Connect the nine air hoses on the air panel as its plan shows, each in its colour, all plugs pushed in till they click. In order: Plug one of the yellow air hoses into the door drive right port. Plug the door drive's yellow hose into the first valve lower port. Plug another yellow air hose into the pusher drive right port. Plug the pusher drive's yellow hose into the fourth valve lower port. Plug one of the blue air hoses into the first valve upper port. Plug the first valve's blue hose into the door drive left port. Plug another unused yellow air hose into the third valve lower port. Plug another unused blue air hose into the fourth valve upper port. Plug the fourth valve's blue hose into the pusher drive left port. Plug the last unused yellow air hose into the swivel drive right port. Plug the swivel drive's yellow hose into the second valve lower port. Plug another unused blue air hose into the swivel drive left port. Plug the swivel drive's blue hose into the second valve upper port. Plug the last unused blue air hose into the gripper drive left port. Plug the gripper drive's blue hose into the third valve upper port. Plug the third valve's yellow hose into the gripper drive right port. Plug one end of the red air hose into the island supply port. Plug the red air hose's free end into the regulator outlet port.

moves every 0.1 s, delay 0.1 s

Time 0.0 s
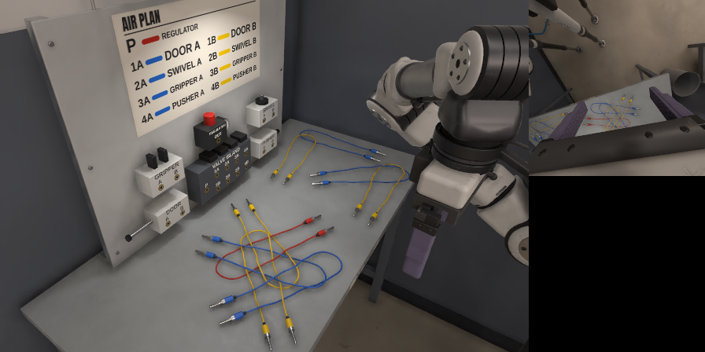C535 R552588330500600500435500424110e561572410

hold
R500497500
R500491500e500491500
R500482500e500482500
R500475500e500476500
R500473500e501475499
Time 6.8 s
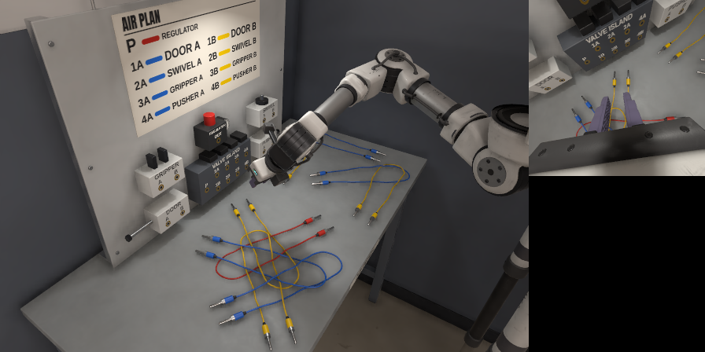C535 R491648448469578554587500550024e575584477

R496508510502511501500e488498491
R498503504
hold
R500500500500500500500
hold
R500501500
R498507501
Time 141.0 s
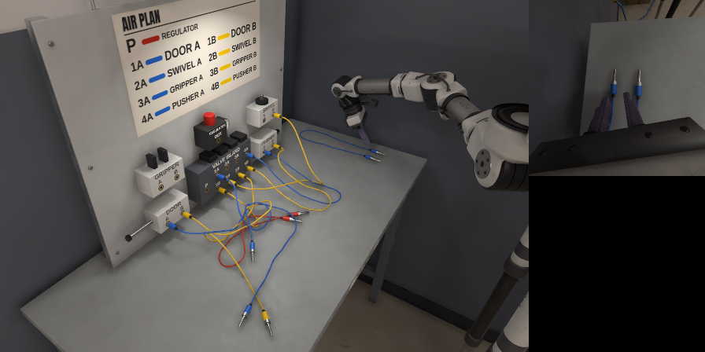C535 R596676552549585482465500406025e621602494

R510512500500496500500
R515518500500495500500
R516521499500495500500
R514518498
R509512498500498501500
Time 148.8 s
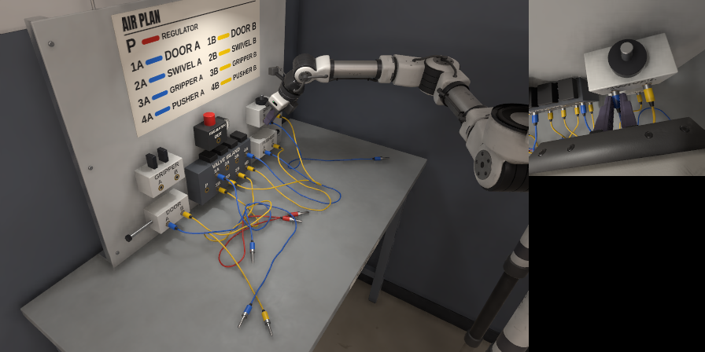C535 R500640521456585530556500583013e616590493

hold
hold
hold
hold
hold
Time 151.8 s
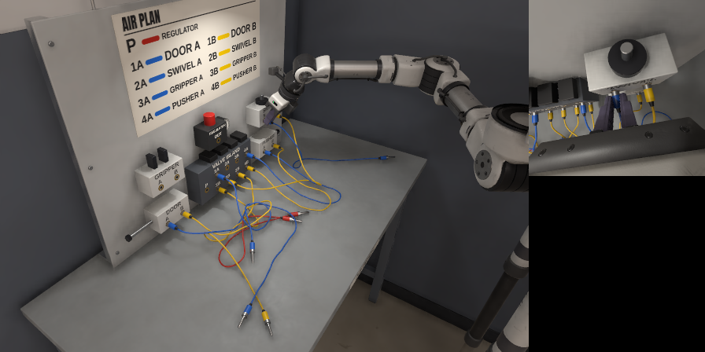C535 R500640521456585530556500583013e616590493

hold
hold
hold
hold
hold
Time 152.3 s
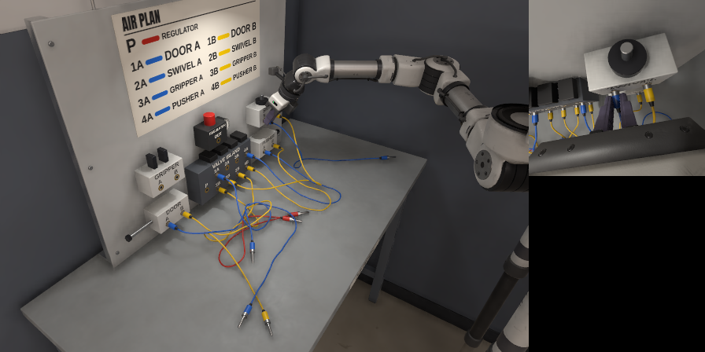C535 R500640521456585530556500583013e616590493

R500500500500500500500
hold
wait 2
R500500500500500500515
R500500500500500500509
hold
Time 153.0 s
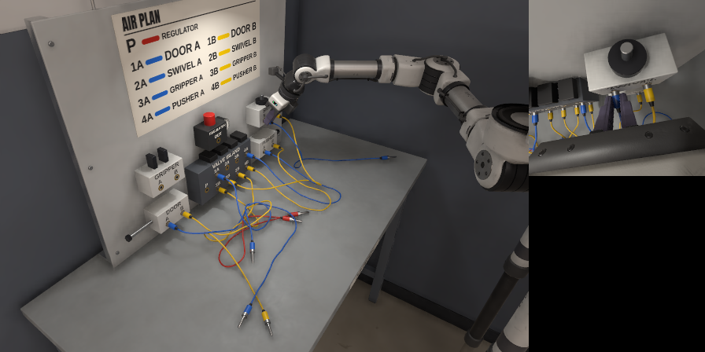C535 R500640521456585530556500583021e616590493

hold
hold
hold
hold
R503497499
R506494497500501500500
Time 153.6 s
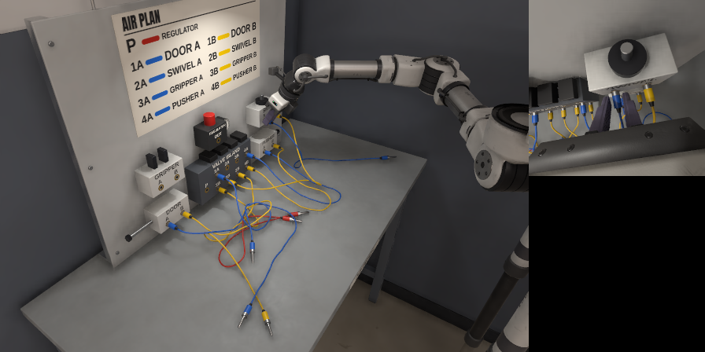C535 R500639521456585530556500583022e616590493

R513489498500504500503
R520486500500509500500
R531485503501516501500
R541487507501522501500
R548493511501528501500
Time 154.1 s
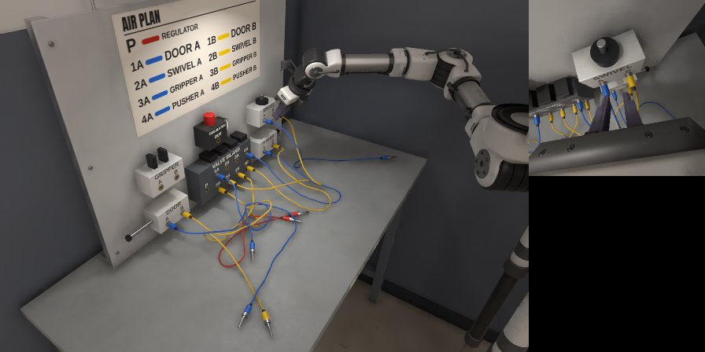C535 R513633521462584539572500570025e626583492

R552499513501532501500
R554506514501533500500
R554510514502533500500
R554514513502534500500
R554515513502534500500
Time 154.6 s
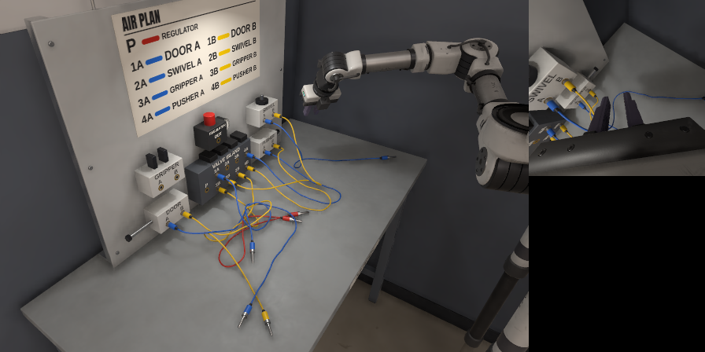C535 R540636528489582556598501519025e637578489

R553517512501534499500
R553518511501534499500
R553520510502534499500
R553520510502533499500
R552521509501533498500
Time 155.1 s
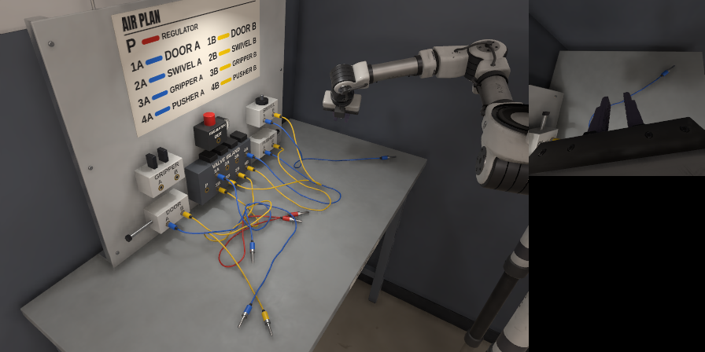C535 R568645534523580555592501460025e642580489

R550522508501534498500
R548525507501534498500
R545528506501533498500
R540533504501533498500e496513504
R534537502501533498500e490514505
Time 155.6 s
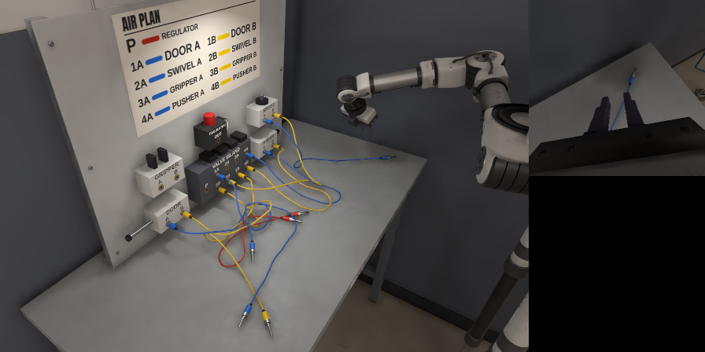C535 R592659538553578533553500415025e644587490

R526537501501530498500e489521506
R519536499500526498500e488523506
R512528499500520499500e486514505
R507519499500513499500e489507503
R503510500500507500500e495503501
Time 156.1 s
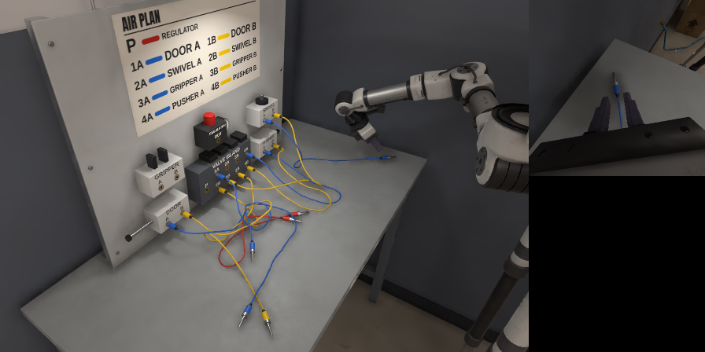C535 R601675538564577508513500401025e638595493

R501504500e496500501
Re499498500
hold
hold
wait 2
R501500500
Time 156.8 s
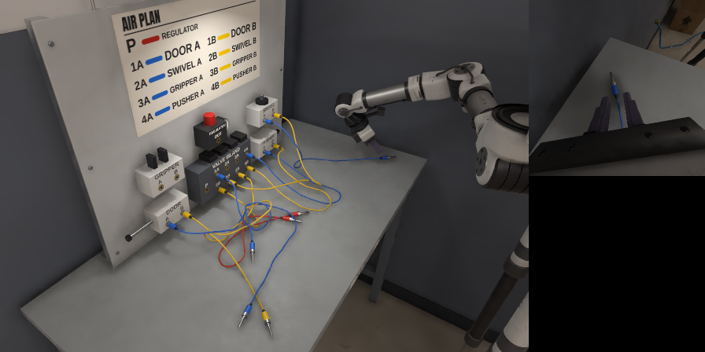C535 R602676538564577507511500401025e637595493

hold
hold
hold
R505505502500498500496
R511511504500497500500
R517518505500497500500
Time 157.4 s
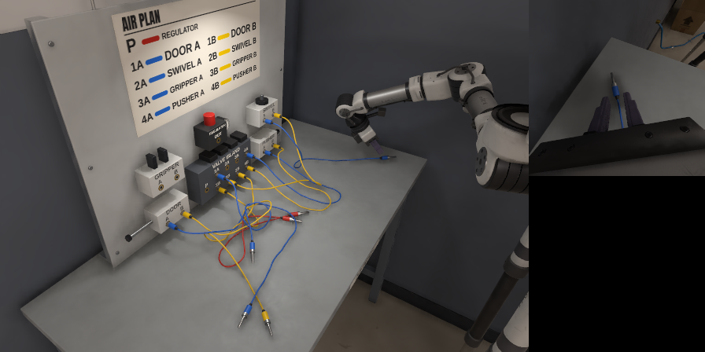C535 R604678539564577508513500401024e639596492

R517521505500497500500
R515518504500498500500
R509513502
R504506501
R501502500
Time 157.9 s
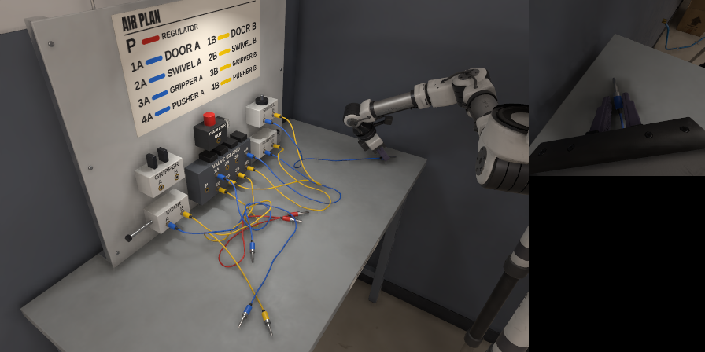C535 R610685541563577510516500401021e642599492

hold
R500500500500499500479
hold
R500500500500500500500
hold
hold
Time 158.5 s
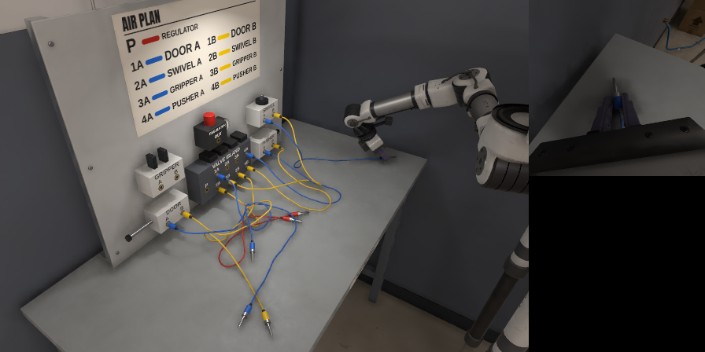C535 R610685541563577511516500401013e642599492

hold
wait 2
R500495500500499500500
R498489500500498500500
R494478498500494500500
R488469495500489500500
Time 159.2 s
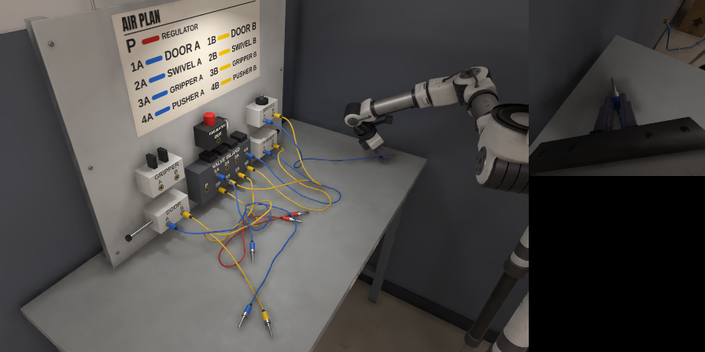C535 R610682541563577512519500402013e643595492

R480460492500483500500
R473458488500479500500
R465461484500476500500
R460466481500475500500
R455471479500474500500
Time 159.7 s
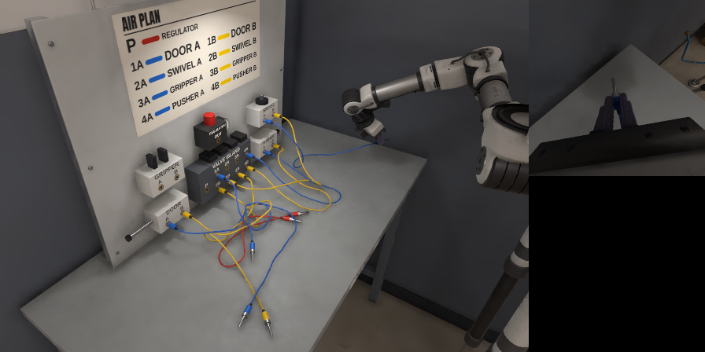C535 R596663534555577533551500414013e642579488

R452475477500474500500
R450479475500475500500
R449481475500475500500e484492500
R449482474500475500500e487505504
R449483474500475500500e485505504
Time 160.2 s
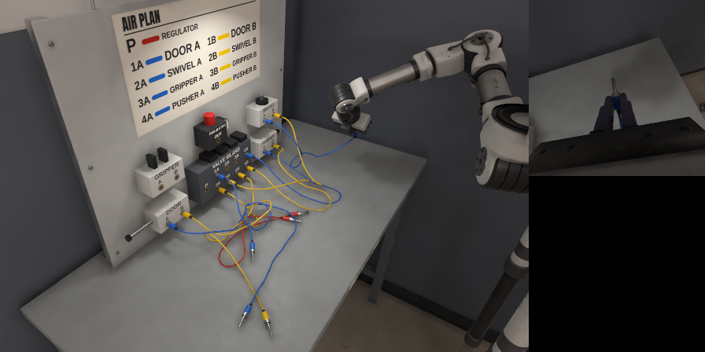C535 R568650520532576556586500450013e635574488

R448484474500475500500e480499502
R447485473500474500500e479497501
R447485472500474500500e482510505
R448486472500474501500e480511504
R447487472500475501500e478504502
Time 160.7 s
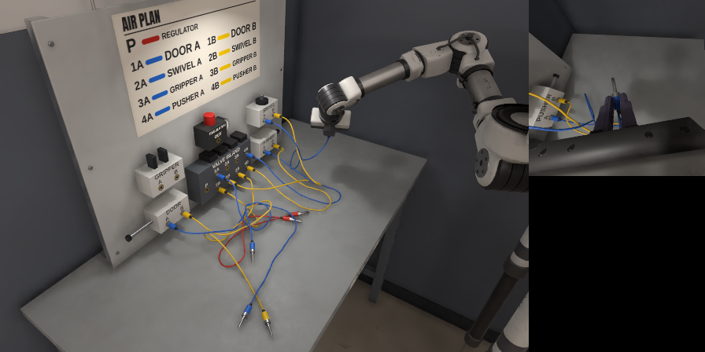C535 R541642506505577564600500493013e625576490

R446487471500475500500
R447490471500474500500
R448495471500474501500
R450503471500474501500
R450512471500474501500
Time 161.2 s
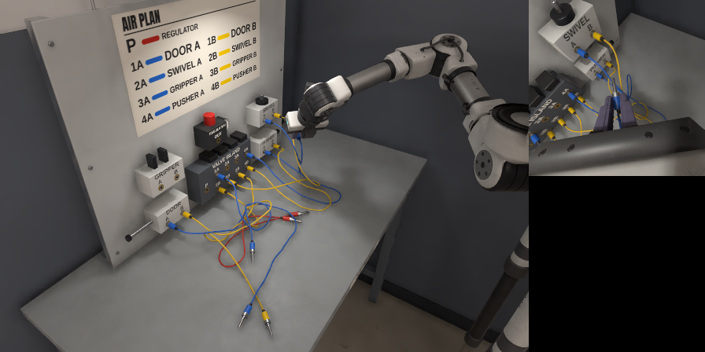C535 R517638492478576561594500534013e611577489

R452522472500474500500
R454529473500475500500
R455533475499476501500
R457533477499477501500
R463529484500481501500
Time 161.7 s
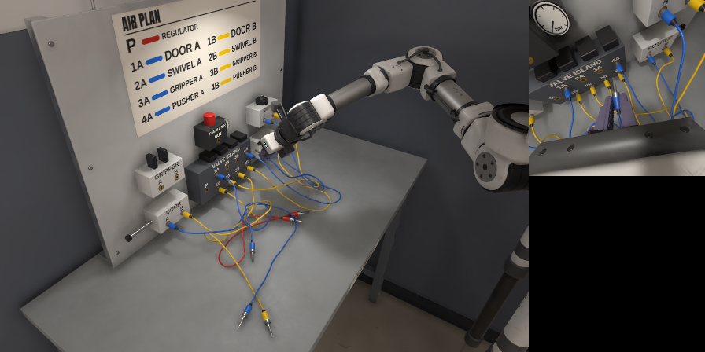C535 R492651478454577546570500571013e598588489

R469524491500485500500
R478516498499491500500
R487510501e492505498
R495505502500499501500
hold
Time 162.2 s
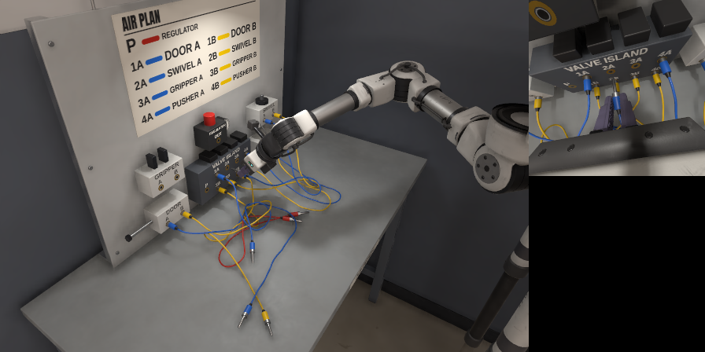C535 R480660474447577536556500583013e593593488

hold
hold
R497500502
R494500504
R491500506
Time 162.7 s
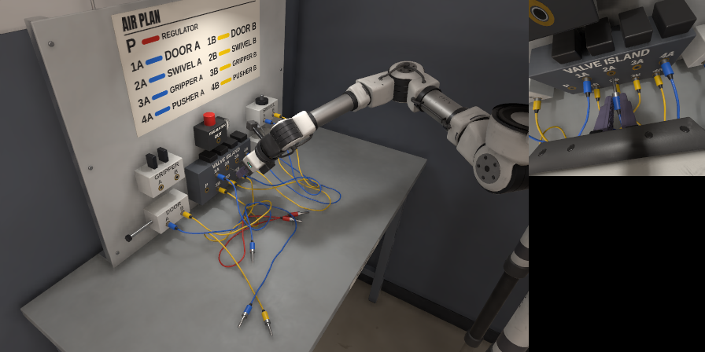C535 R479660475446576536555500583013e592593488

R491500507
R490499507
R487500510
R486501510
R486501510
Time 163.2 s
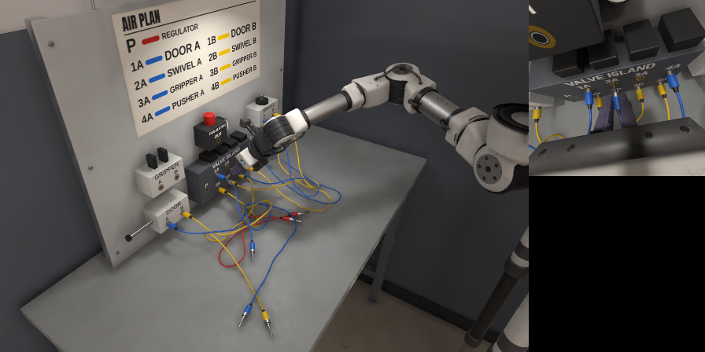C535 R474659478447577536555500583013e589594487

R487501510
R487502510
R490502508
hold
hold
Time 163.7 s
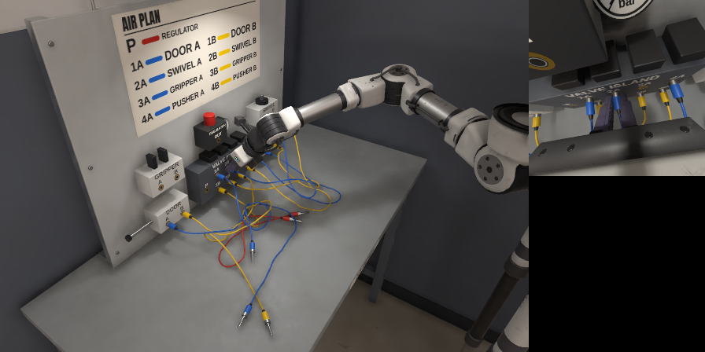C535 R471659480447577535556500583013e587595486

R498502503501500501500
R500501501500500500500
R501501500
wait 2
R501502500500500500514
R501501500500500500509
hold
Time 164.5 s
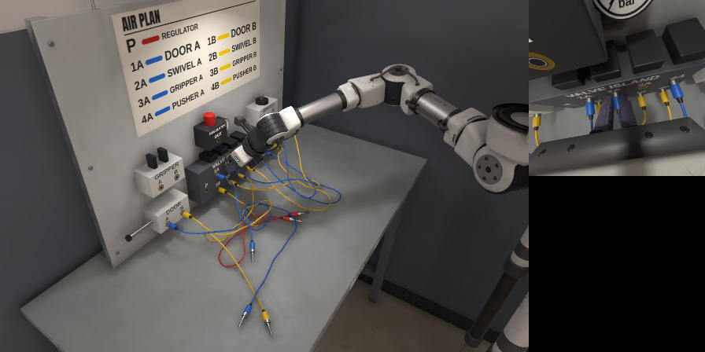C535 R472659480447577535556500583015e587594486

hold
R500500500500500500497
R502496498
R504492495500499500500
R507487491500494500500
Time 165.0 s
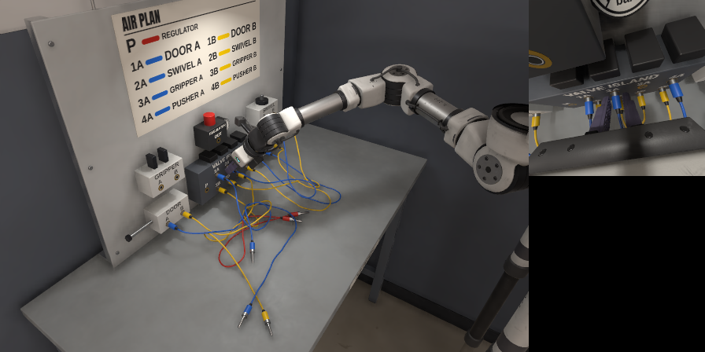C535 R472659480447577535556500583024e588594487

R508484486500489499500
R508484479499482498500e515484503
R507488472499475497500e515487503
R506493468499470497500
R506497465499467497500
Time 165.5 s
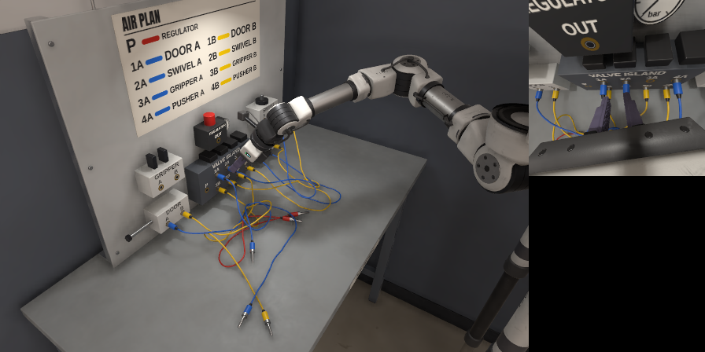C535 R476652469442579518528499596024e595588488

R506500466499467496500
R506501465499466496500
R507502465500466496500
R508504466501466497500
R508505466501466497500
